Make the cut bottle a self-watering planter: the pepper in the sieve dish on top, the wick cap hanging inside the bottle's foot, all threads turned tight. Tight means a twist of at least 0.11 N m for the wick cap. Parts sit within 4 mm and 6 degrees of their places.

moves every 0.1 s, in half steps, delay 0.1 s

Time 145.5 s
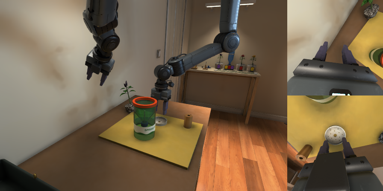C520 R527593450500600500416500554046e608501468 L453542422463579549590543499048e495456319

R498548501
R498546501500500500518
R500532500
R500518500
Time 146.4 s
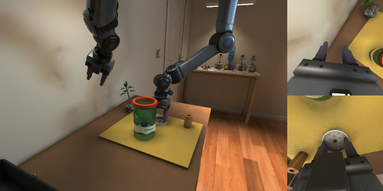C520 R527605450500600500416500554057e602502467 L453542422463579549590543499048e495456319

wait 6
R500482500
R500458500
R500430500
R500410500
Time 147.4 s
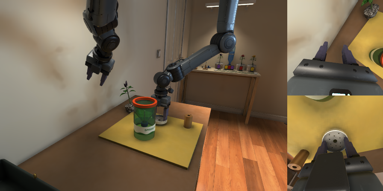C520 R527600450500600500416500554057e605501468 L453542421463579549590543499048e495456319

R500400500
R500398500
R497398500
R494400495499494498500
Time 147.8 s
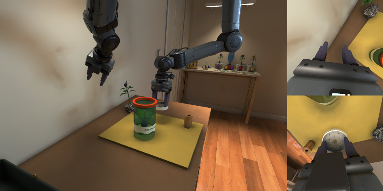C520 R527579450499600500416499554057e613500469 L453542421463579549590543499048e495456319

R477410475499486498500
R460424455502478499500
R449438438502474499500
R447448429500474500500
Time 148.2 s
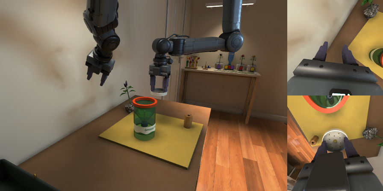C520 R523559445500600500411500546057e610501467 L453542421463579549590543499048e495456319

R449460421500474500500
R449472418500472500500
R454492418500472500500
R461514425499476498500
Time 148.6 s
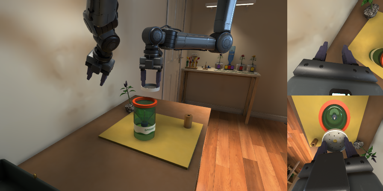C520 R511550428500600501404500526057e595502461 L453542422463579549590543499048e495456319

R478526452499484498500
R493526483498492501500
R502518499
hold
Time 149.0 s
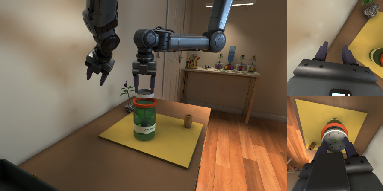C520 R506554417500600500401500513057e586501457 L453542421463579549590543499048e495456319

hold
hold
hold
hold
hold
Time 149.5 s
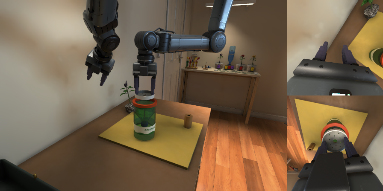C520 R506555417500600500401500513057e587501457 L453542421463579549590543499048e495456319

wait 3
R500494500
R500490500
R500504500
R501524502
R501534502
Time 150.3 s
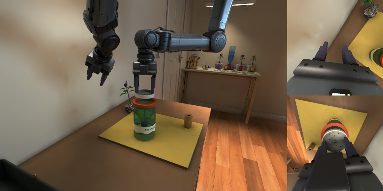C520 R506555417500600500401500513057e587501457 L453542421463579549590543499048e495456319

R500534500
R500534500
R500534500
R500534500
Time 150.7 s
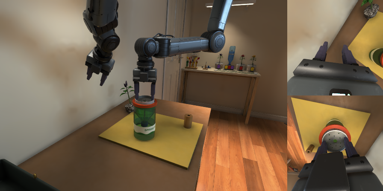C520 R506562417500600500401500514057e586501459 L453542421463579549590543499048e495456319

R500532500
R500524500
R500514500500500500490
R499506498500502500500
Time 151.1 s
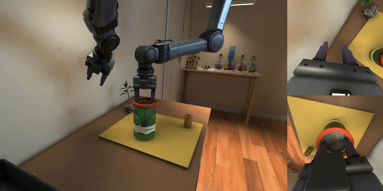C520 R506569418500600500401500513057e585501459 L453542422463579549590543499048e495456319

hold
hold
hold
hold
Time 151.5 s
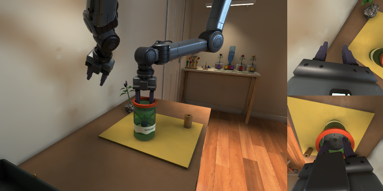C520 R506570417500600500401500514047e585501459 L453542422463579549590543499048e495456319

hold
R501480502
R500458503501498502489
R493438510499486508500
R484428526499472516500
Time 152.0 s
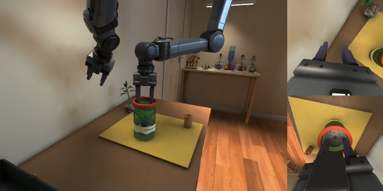C520 R506564418499600500401499512047e586501459 L453542421463579549590543499048e495456319

R475450555502456523500
R467480578504444529500
R470502590506442533500e534498579
R477516592509444533500e533490599
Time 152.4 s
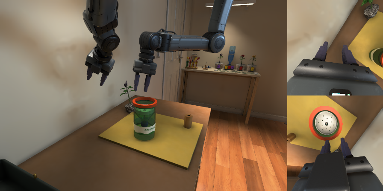C520 R500555431480598498405480477036e591501468 L453542422463579549590543499048e495456319

R484526592512448534500e525478622
R489532591513450532500e519462637
R497536588515454531500e517450630
R501540588518458532500e518446612
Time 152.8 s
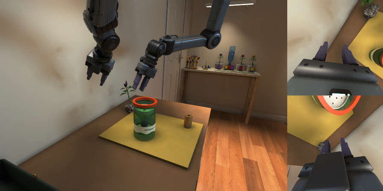C520 R497561451458591494429463440036e597497493 L453542422463579549590543499048e495456319

R507544586519460533500e524450589
R511546585520462532500e526458565
R515548583523464533500
R516550582524466534500
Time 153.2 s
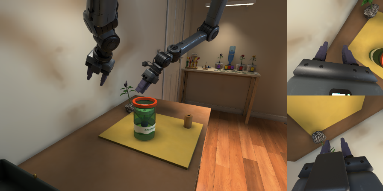C520 R498570470440579491460461417036e601486513 L453542422463579549590543499048e495456319

R518552578526468533500
R518554573527470535500
R507556569531470537500
R496554557531472537500
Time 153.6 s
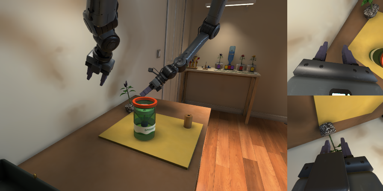C520 R502582488423563489491473404036e604483517 L453542422463579549590543499048e495456319

R483534532523482525500
R476516507511492512500
R483506500
hold
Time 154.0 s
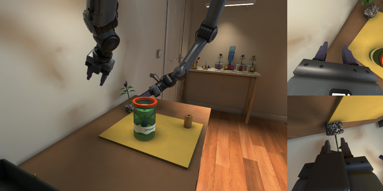C520 R498589493415552488507487401036e598488510 L453542421463579549590543499048e495456319

R500500500
hold
hold
hold
R484502499
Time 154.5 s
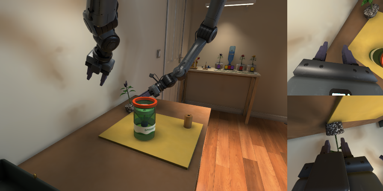C520 R498589493415552488506487401036e597489510 L453542422463579549590543499048e495456319

R468506496
R444510493500500503500
R431514493
R435514492
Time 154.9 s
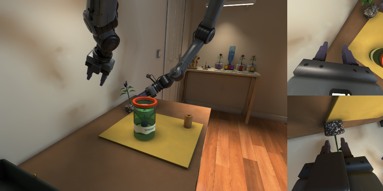C520 R491590493415551488506487401036e592491506 L453542422463579549590543499048e495456319

R452510495500500500470
R473506497
R487504499
R496502501
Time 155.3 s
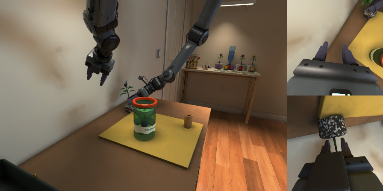C520 R480592491415551487507486401036e581493499 L453542421463579549590543499048e495456319

hold
R500500500
hold
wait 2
R500482500
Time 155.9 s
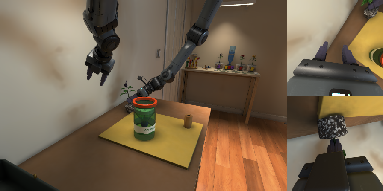C520 R480593491415551488506487401005e580493498 L453542422463579549590543499048e495456319

R500460500500498500500
R502434496501494502500
R506414481502488503500
R511414457503480508500
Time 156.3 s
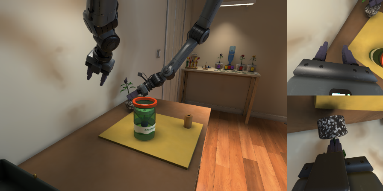C520 R480584491415551486508487401005e586489507 L453542421463579549590543499048e495456319

R519422437503474510500
R524434424501472512500
R526440420502472513500
R530444418504472512500
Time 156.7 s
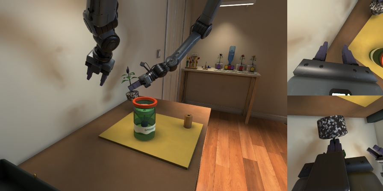C520 R484567478416546473526491404005e593482518 L453542421463579549590543499048e495456319

R531448416503472510500
R533450418500474510500
R536452416500476510500
R537452417500478510500
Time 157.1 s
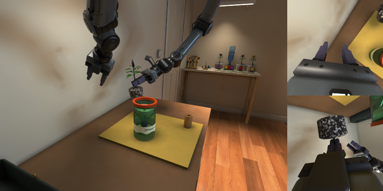C520 R491556460419540456546495411005e595478523 L453542422463579549590543499048e495456319

R536452420499478508500
R535450421499480508500
R531450426500484507500
R523462447500490503500
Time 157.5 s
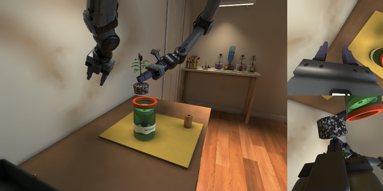C520 R499545442425534444560499420005e596477524 L453542422463579549590543499048e495456319

R514476468498494501500
R505488487
hold
R500500500
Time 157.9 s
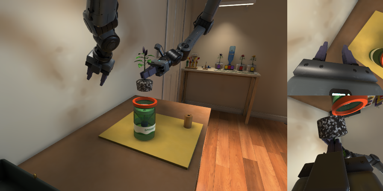C520 R503539434427533440564500423005e596477524 L453542421463579549590543499048e495456319

hold
hold
R500500490
R500502476
R501502457
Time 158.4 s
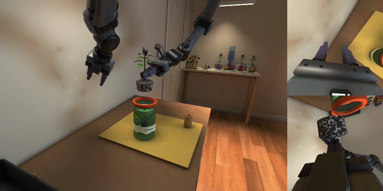C520 R503539432427533440564500423005e596477524 L453542422463579549590543499048e495456319

R502500444501500502500
R502500440
R501506443
R502524454
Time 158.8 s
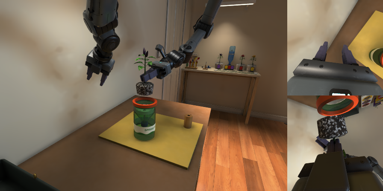C520 R503540420427533440564500423005e595483518 L453542421463579549590543499048e495456319

R502544472
R501556487
R500558497
R500550500
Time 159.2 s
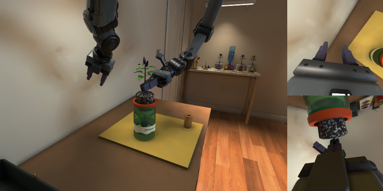C520 R503550415427533440564500423005e593488510 L453542421463579549590543499048e495456319

R500540500
R500526500
R501514502500500500525
hold
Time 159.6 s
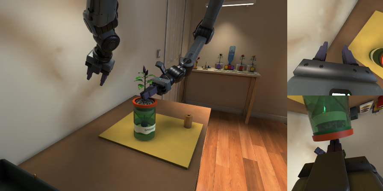C520 R503558415427533440564500423005e592491506 L453542421463579549590543499048e495456319

hold
hold
hold
R500500500499502498500
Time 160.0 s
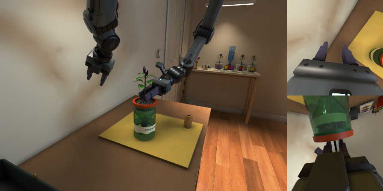C520 R503558415427533440564500423030e592491505 L453542422463579549590543499048e495456319

hold
R499500498500500500500
hold
R500500500
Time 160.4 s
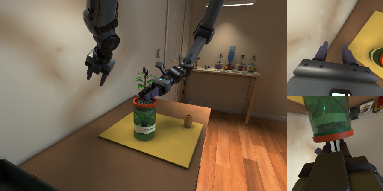C520 R503558415427533440563500423030e592491505 L453542421463579549590543499048e495456319

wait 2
R516500513
R535500529502500499520
R559502549503500498500
R572500559505500494500
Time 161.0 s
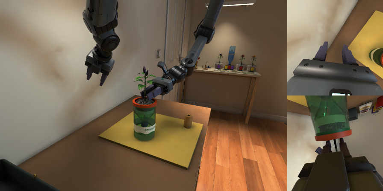C520 R507558418427533440564500423030e595489508 L453542421463579549590543499048e495456319

R577498563514500482500
R573496561524500471500
R572494557527500466500
R570494553527500466500
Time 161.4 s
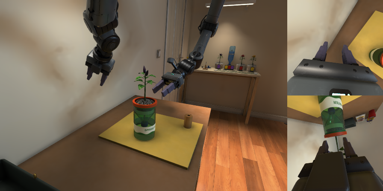C520 R523557431432549445563500423050e604479521 L453542422463579549590543499048e495456319

R555494542520500476500
R533496526511500487500
R517498510
hold
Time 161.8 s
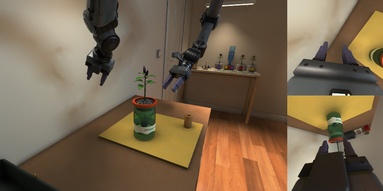C520 R535556441443568454563500423050e608470530 L453542422463579549590543499048e495456319

hold
hold
hold
hold
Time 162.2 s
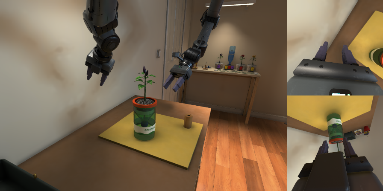C520 R536556441443568454563500423050e608469530 L453542421463579549590543499048e495456319

hold
hold
hold
hold
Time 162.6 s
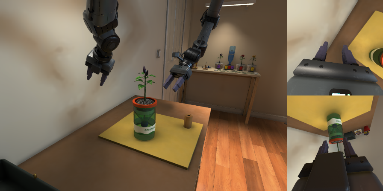C520 R536556441443568454563500423050e608469530 L453542421463579549590543499048e495456319

done
